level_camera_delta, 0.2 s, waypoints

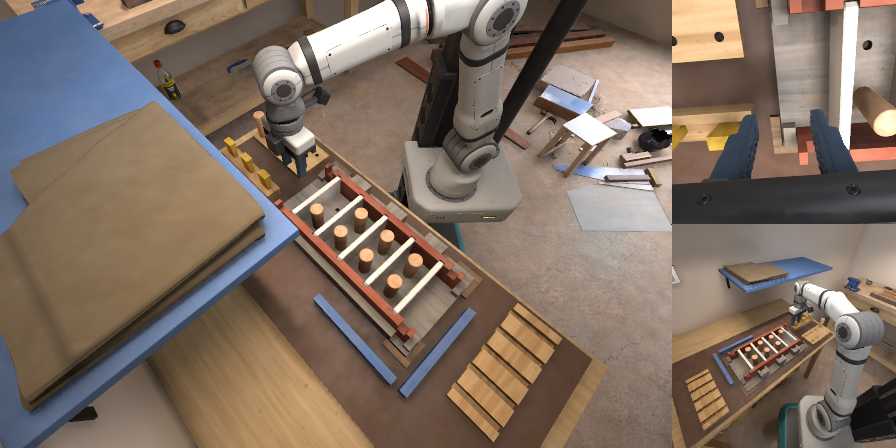R -99 541 457, -1 100 0, 69 1 -72, 41. Base. Camera 683, -1 87 49, 100 1 0

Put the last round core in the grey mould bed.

R471499552501500500500 B500500500
